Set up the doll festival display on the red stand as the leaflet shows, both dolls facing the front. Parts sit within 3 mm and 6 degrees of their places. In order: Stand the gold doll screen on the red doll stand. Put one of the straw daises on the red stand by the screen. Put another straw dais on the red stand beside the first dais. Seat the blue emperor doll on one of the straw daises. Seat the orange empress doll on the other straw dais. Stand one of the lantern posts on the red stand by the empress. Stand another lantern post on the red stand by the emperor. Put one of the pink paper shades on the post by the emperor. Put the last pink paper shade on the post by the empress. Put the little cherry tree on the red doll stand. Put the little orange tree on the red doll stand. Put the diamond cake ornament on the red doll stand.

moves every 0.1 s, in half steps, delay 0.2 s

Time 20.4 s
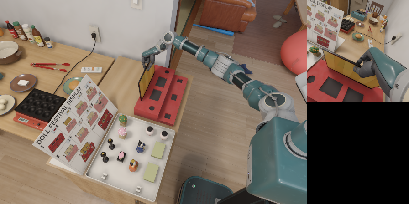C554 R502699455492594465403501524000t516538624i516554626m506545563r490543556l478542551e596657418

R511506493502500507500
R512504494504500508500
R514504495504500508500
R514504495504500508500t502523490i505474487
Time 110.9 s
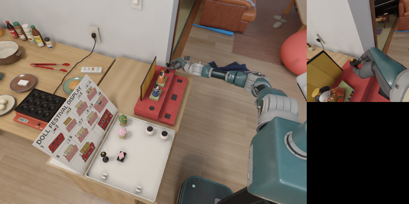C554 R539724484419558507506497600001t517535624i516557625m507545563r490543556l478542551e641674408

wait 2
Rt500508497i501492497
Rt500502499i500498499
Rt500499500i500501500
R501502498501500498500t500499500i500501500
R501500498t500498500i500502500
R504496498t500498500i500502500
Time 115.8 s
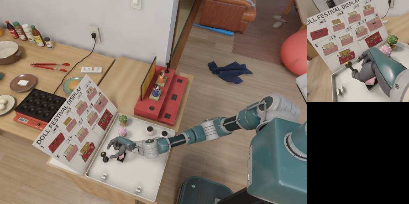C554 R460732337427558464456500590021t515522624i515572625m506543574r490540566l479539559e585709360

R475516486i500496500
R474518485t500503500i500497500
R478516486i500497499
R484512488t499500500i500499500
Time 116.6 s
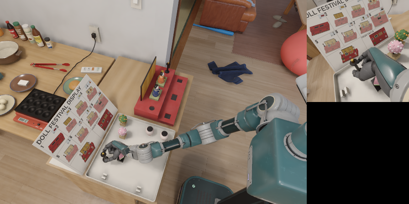C554 R454737334427558464456500590013t515526624i516566625m507543574r490540566l479539559e579707354

Rt500498501i500504501m500500501r500500501l500500501
Rt500502501i500498501
R501498498t500502501
Rt500504500i500495500
Rt500505500i500494500
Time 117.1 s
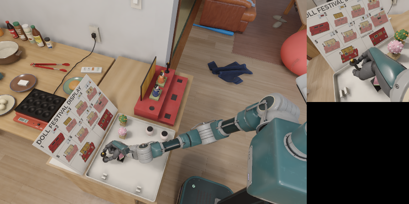C554 R454737334427558464456500590009t515529624i516564626m506543574r490540566l478539560e579707354

Rt500505500i500494500
Ri501494500
Rt500501499i501497499
Rt500506498i501493497m500500499r500500499l501500499
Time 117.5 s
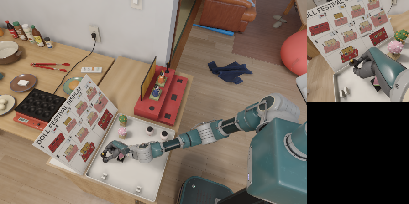C554 R454737334427558464456500590002t515534625i516558626m506543574r490540566l478539560e579707354

Rt501512496i502489495m500500497r500500497l501500497
Rt501514496i502488496
R501490498m500500497r500500497l501500497
R502474497m500500497r500500497l501501498
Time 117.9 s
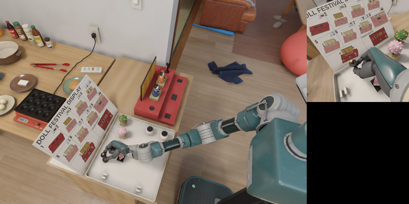C554 R454737334427558464456500590000t515534624i516556625m506543572r490540564l479539558e579707354

R510454503t502512496i502488495m500500497l501501498
R526440512m500500497r500500497l500500498e516498535
R545434530
R564436545m500500497r500501497l500500498
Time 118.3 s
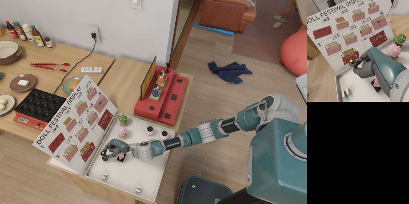C554 R455731335427558464456500590000t515535624i517557625m506543568r490540561l479540555e580707355

R578444556
R585454564m500500497r500501498l500501498e573496575
R586464572e578488579
R584474578i501488496m500501498r500501498e582480580
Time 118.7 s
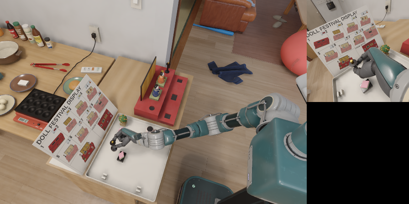C554 R468719344427558464456500590000t515535624i517557625m507544565r490541558l479540553e589708366

R583482582e588474576
R579486584m500501499l500501499e589466577
R575492589500498500500e589456575
R569498594e587448570
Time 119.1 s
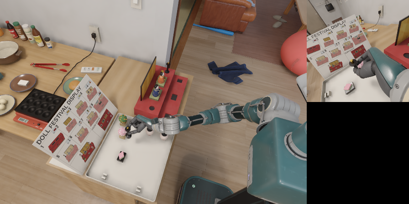C554 R485714361427558464456500590000t515536624i516557625m507544563r490542556l478541552e606705382

R562502599e581440566
R555506601e574434561
R552506602e568430556
R552506602e562426551
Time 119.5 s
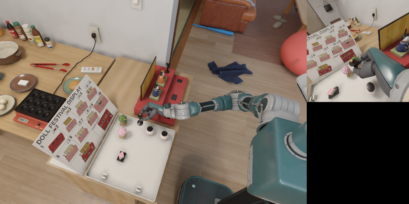C554 R499714380427558463455500589000t515536624i516557625m507545563r490542556l478542551e623695396

R551502593e555428543
R548502581e548436533
R538510558e535458517
R526524535e523484503
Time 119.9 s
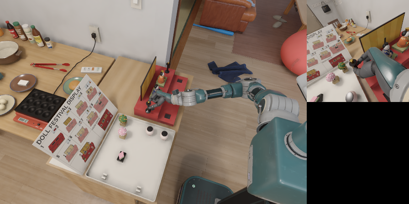C554 R509716400427558463455501589000t515536624i516557625m507545563r490542556l478542551e636681406

R513524515
R506514505
hold
hold
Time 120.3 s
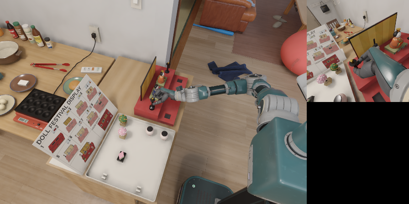C554 R514719408427558463455501589000t515536624i516557625m507545563r490542556l478542551e641676407

hold
R501500498
R500502500
R499504502497500500500
R500506500
R501508498
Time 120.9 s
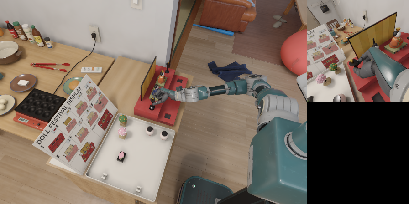C554 R514720408427558463455501589000t515536624i516557625m507545563r490542556l478542551e641676407

R502508497
R502506497
R501506498
R501506498
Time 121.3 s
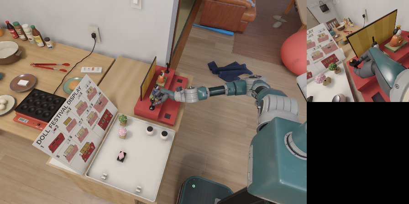C554 R514722408427557462455502589000t515536624i516557625m507545563r490542556l478542551e641677407

R501508498
R501506498
hold
hold
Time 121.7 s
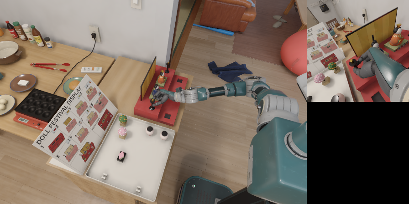C554 R514723408427557462455502589000t516535624i516557625m507545563r490542556l478542551e641678406

Rt501506498i501494498
Rt499500500i500501500
Rt500499500
R500500497501500498500t500499500i500502500
R500500497t500498500i500502500
R502496497t500497500i499503500
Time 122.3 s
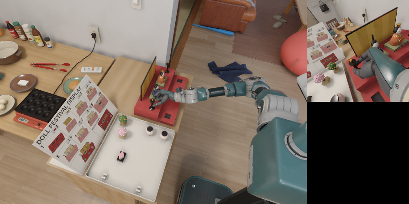C554 R514724408427557462455502589003t516534624i516558626m507545563r490542556l478542551e640678406

R513488503t500492500i499509500m500499504r500500503l500499503
R528478509t499487500i499514500r500499503
R547472508500498500500t500483500i500517500m500499508r500498507l501498506
R562476495501496498500t500482500i500517500r500499505l500499503
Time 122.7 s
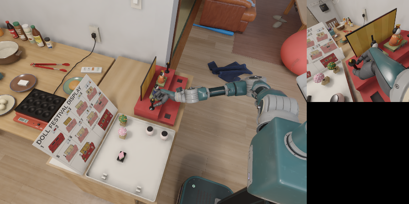C554 R515723409427558463455501589011t516528624i515565626m507544565r490542558l478541552e641677406

R569492467504492495500t500482500i500517500m500500506l500500503e555458497
R569512437509488492500t500489500r500500502l500500502e551472489
R556528415509482489500r500500502
R542538404511480486500m500500501r500500502
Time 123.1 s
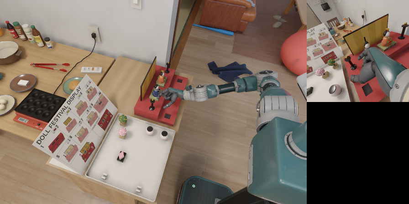C554 R528720406430560461452501588043t515507625i515587626m507543573r490541563l478540557e651669407

R525540400511480486500r500500502l501500501
R515540400511480486500
R507536409509484489500
R505532425507486491500l500499501
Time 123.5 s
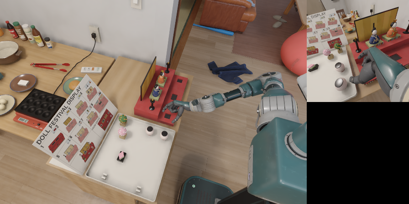C554 R536727387441569458441500581048t515504624i515590626m507543574r490540566l479540559e655669405

R500530444505492494500
R494526465502494497500e486522492
R494518482501498498500
hold
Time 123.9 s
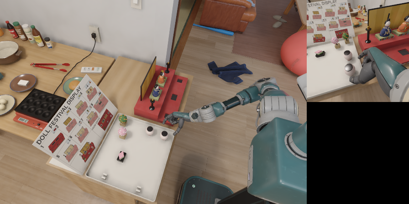C554 R536734373449574456435500576048t515504624i515590626m507543574r490540566l479539560e653676402

hold
R501498498
hold
R497504495t500504500i500496500
R490512490
